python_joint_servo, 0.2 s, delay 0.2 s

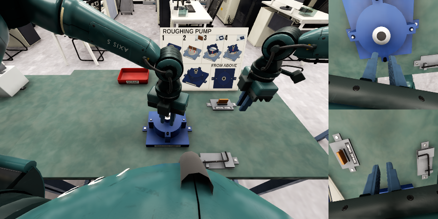R joints 118 40 -124 102 -72 71 -47, 466 -200 145, 0 0 -100, -99 -17 0, 14. L joints 116 19 -120 112 -72 63 71, 377 49 117, -1 0 -100, -18 -98 0, 22. Torso joints 421. Base. Head 10 49. Camera 106 13 486, 65 11 -75, 17 -99 0
right.servo_j([2.058, 0.695, -2.170, 1.774, -1.250, 1.245, -0.825])
right.gripper.move(0.014)
left.servo_j([2.021, 0.330, -2.096, 1.947, -1.256, 1.096, 1.237])
left.gripper.move(0.022)
torso.move(0.421)
base.move(0.000, 0.000, 0.000)
head.move(0.170, 0.852)

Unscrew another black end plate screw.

right.servo_j([2.056, 0.696, -2.172, 1.775, -1.252, 1.243, -0.825])
left.servo_j([1.919, 0.366, -2.013, 1.831, -1.304, 1.201, 0.263])
torso.move(0.423)
head.move(0.170, 0.851)
